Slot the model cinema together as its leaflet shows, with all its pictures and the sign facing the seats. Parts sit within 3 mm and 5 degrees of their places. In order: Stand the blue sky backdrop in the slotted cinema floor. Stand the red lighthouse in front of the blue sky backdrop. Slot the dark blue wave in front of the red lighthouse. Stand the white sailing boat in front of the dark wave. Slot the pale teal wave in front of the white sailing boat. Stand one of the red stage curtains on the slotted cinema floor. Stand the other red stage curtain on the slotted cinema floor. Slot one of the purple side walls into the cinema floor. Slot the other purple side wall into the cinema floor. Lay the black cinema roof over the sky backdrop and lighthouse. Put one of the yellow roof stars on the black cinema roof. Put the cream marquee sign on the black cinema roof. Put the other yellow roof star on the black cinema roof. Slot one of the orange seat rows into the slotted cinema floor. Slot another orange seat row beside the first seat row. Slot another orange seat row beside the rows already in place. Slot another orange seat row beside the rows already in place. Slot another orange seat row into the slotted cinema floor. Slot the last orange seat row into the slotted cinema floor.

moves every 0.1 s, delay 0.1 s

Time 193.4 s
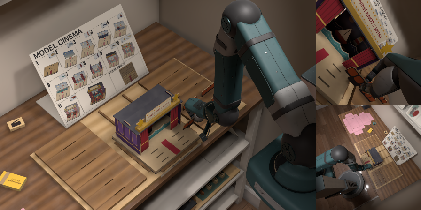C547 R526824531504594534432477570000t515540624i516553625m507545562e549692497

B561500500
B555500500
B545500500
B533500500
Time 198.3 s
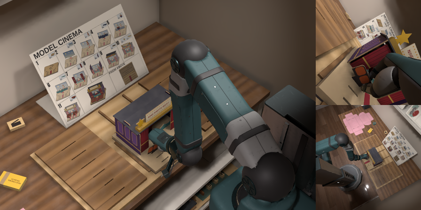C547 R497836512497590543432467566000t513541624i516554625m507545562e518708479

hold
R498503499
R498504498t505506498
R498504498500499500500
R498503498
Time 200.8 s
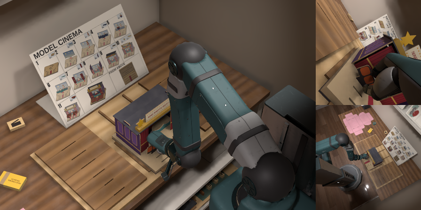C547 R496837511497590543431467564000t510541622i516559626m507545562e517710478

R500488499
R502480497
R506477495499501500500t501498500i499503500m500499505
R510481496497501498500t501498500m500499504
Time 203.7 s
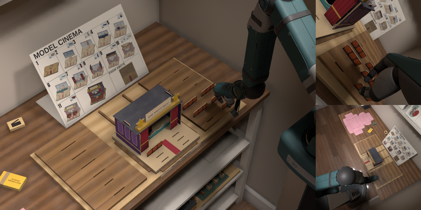C547 R558829557515596524428494569005t515532624i515562626m506543574e575691519

hold
hold
hold
hold
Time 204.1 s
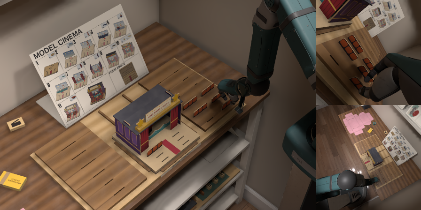C547 R561829559515596524428494569005t515532624i515562626m506543574e579691523

hold
hold
hold
R496501504
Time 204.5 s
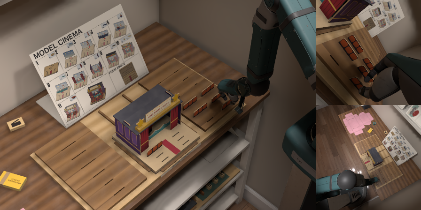C547 R561829559515596524428494569005t515532624i515562626m506543574e579691523

R493503508501499500500
R494509507
R497515502t501504500i501493499
R500515500
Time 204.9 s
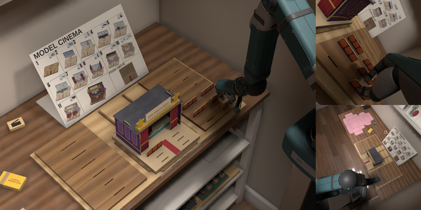C547 R559831562515596525427493568005t515532624i515562626m506543574e578693524

R500511500500500500500i501494500
Rt500504500i500496500
Ri501496500
R500500500t500504500i501495500
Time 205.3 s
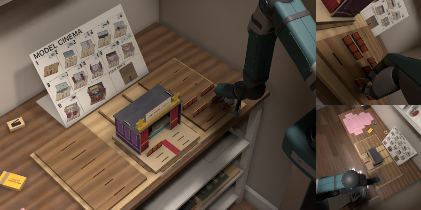C547 R559835562515596525427493568000t515537624i516554626m506543574e577698526

Rt500501500i500498500
Rt500503499i500496499m500500499
Rt501507497i501492496m500500497
R500499500t501508497i502492496
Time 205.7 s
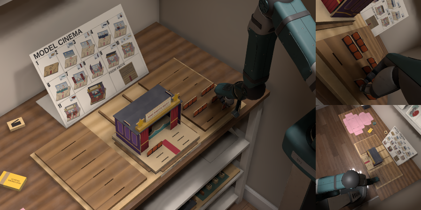C547 R559835562515596525427493568000t515538624i516552626m506543573e577698526

R500492500t501509497i502491497m500500497
R500484500i501492498m500500497
R500479499503501503500m500500497
R500479498506502506500t501507498m500500497
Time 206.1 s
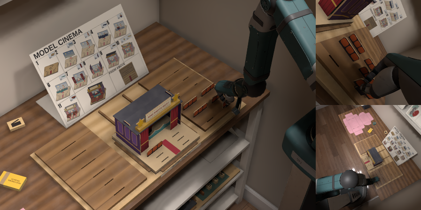C547 R559831562515596526427493568000t515539624i517552626m506543570e578695524

R499482497507503508500m500500497
R499487498507503508500m500500497
R500493499505502505500
Rm500500497
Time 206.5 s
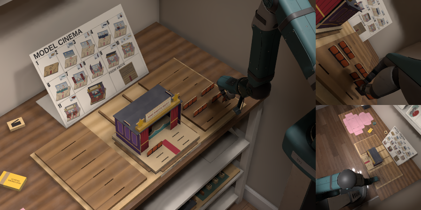C547 R558824561506594535432478570000t515539624i516552626m506544566e579692523

hold
hold
Rm500501499
B507500500
B519500500
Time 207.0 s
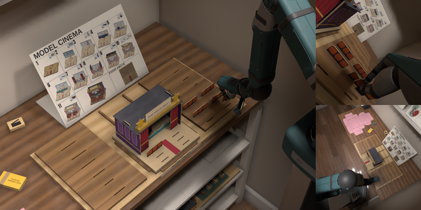C547 R558824561505593535432478570000t515539624i516552626m506544564e579692523

B533500500
B544500500
B554500500
B561500500
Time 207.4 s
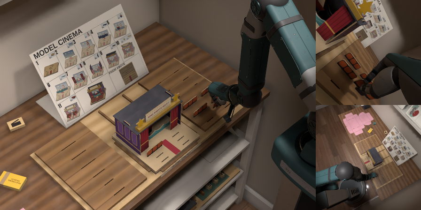C547 R547824551505593535432478570000t515539624i516552626m506544563e570692515

B565500501
B566500501
B564500500
B558500500
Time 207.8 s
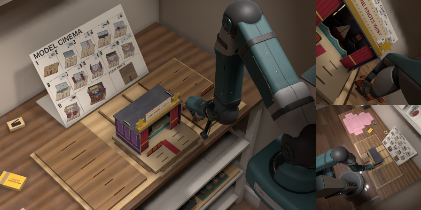C547 R527824534505593535432478570000t515539624i516552626m506544563e550692498

B549500500
B538500500
B526500500
hold
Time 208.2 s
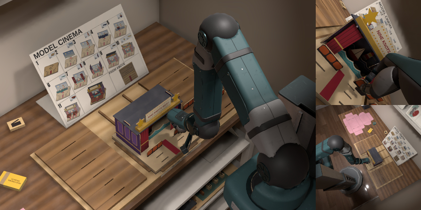C547 R513824521506593535432478570000t515539624i516552626m506544563e535692484

hold
hold
hold
hold
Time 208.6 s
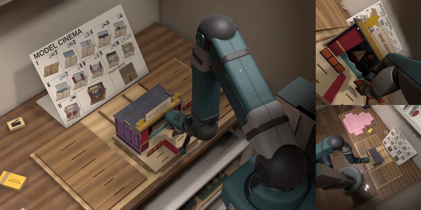C547 R512824520505594535432478570000t515539624i516552626m506544563e533692482

hold
hold
hold
hold
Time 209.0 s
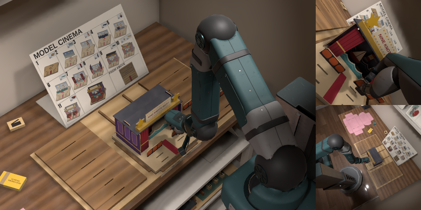C547 R512824520505593535432478570000t515539624i516552626m506544563e533692482

R499503505501501502500
R498507511502502503500
R496513511502501503500
R494516508
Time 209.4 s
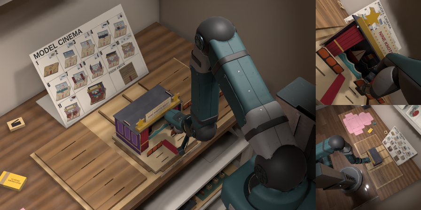C547 R511826523504593537434475571000t515539624i516552626m506544563e533694483

R496513503
R499507501
R500503500
hold
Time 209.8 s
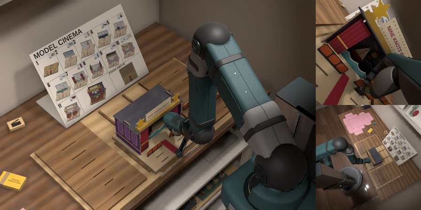C547 R510830524503593537434474570000t515539624i516552626m506544563e531700485

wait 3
R501501501
R501502501
R500503501
R500503500
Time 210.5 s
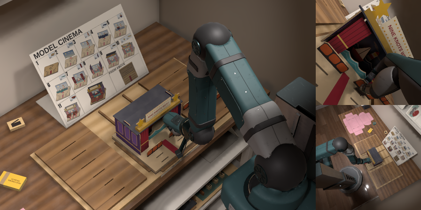C547 R510831525503593537434474570000t515539624i516552626m506544563e531700485

R500504499
hold
R500502500500500500500
hold
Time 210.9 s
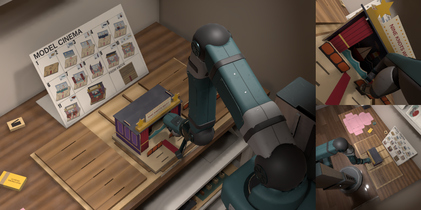C547 R510832524503593537434474570000t515539624i516552626m506544563e531701486

hold
R500499500
R500497500t503507498m500501499
R500497500
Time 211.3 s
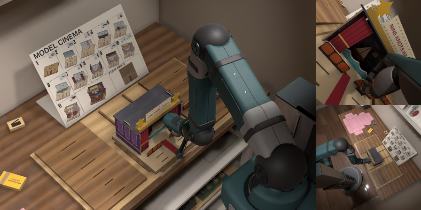C547 R510831525503593537434474570000t515539624i516552626m506545563e531701486

R500497500
hold
hold
hold
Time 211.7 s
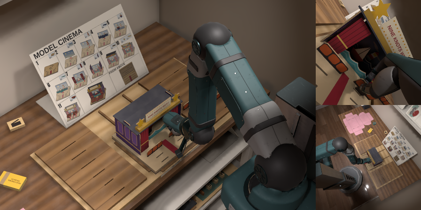C547 R510831525503593537434474570000t516539624i516552626m506545562e531700485

R500500499500499499500
R500501499501498498500
R500502500501498498500
R500503500
R500503500
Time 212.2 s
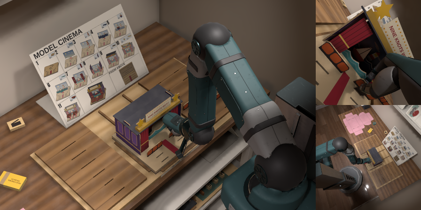C547 R510831524504592538432474569000t516539624i516552626m506545562e531700485

R500504500
hold
hold
hold
